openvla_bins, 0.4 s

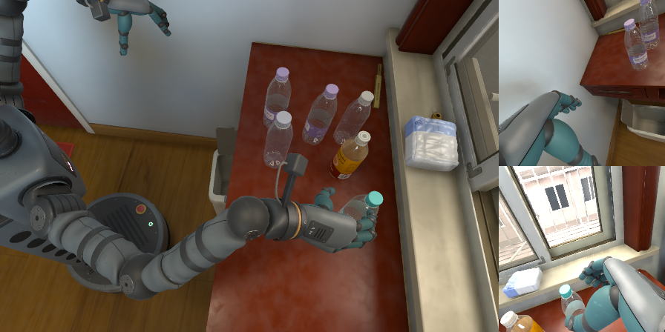R 184 72 561, 51 -24 82, 78 54 -32, 64, tips 15 7 125, 21 86 126, 4 86 125, -12 87 122, -28 88 109. L -253 -306 734, -4 43 90, -79 54 -29, 96, tips 15 12 123, 21 -106 124, 4 -106 125, -13 -107 122, -28 -104 102. Camera 1609, 3 -43 -90

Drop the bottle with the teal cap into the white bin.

150 134 136 150 142 153 171 128 128 128 128 128 128 128 128 128 128 128 128 128 128 128 128 128 128 128 128 128 255 128 128 128 128 128 128 128 128 128 128 128 128 128 128 128
